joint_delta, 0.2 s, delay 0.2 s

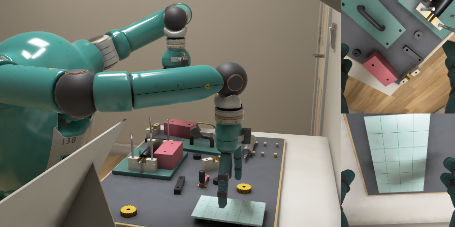R joints 109 41 -70 55 89 -92 -60, 652 -140 888, 1 0 -100, -14 99 0, 120, tips 0 -69 145, 12 68 147, -12 67 147. L joints 125 89 -79 132 -67 89 -67, 368 221 989, 0 0 -100, -74 -67 0, 126, tips 0 75 145, 12 -73 147, -12 -73 147. Torso joints 401. Base. Camera 898 -932 1285, -42 87 -27, 90 43 -2

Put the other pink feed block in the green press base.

R500500500500500500500500t500500500i500500500m500501500 L465599521528505512255500t500500500i500500500m500500500 B500500500
